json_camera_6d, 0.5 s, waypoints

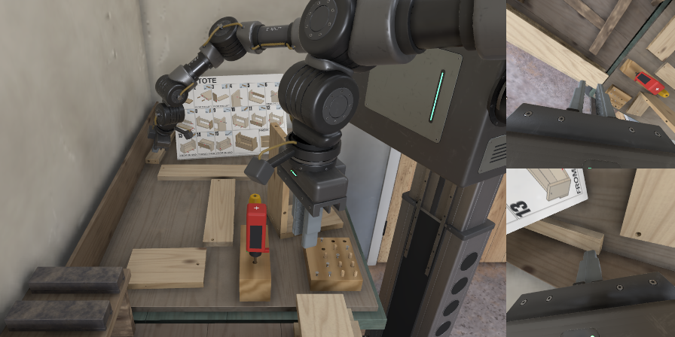R -348 -71 1415, -41 50 76, 15 86 -49, 0. L 75 93 577, -1 86 51, -35 -48 80, 20. Base. Camera 741, 1 -86 -51
{"right": {"position": [-0.348, -0.071, 1.415], "rotation": [0.899, 0.085, 0.429, 0.152, 0.860, -0.488], "gripper": 0.000}, "left": {"position": [0.075, 0.093, 0.577], "rotation": [-0.935, 0.175, -0.309, -0.355, -0.480, 0.802], "gripper": 0.020}, "base": [0.000, 0.000, 0.000]}

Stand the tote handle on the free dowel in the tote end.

{"right": {"position": [-0.356, -0.073, 1.474], "rotation": [0.900, 0.084, 0.428, 0.152, 0.860, -0.488], "gripper": 0.000}, "left": {"position": [0.075, 0.094, 0.577], "rotation": [-0.935, 0.175, -0.309, -0.355, -0.481, 0.802], "gripper": 0.020}, "base": [0.000, 0.000, -0.001]}
